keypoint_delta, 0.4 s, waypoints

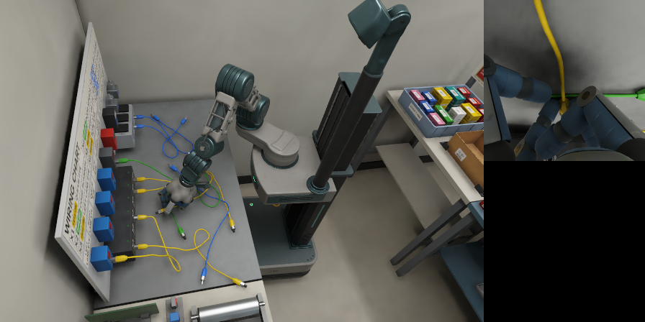R -166 1087 640, -39 91 -16, -32 -30 -90, 33, tips 0 -31 128, -24 0 98, 0 20 154, -22 0 156. Base. Camera 1916, 7 77 63, 100 -10 0

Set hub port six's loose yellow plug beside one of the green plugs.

R501496500497495487506504513t500500500i500500500m500490495r512500494 B500500500
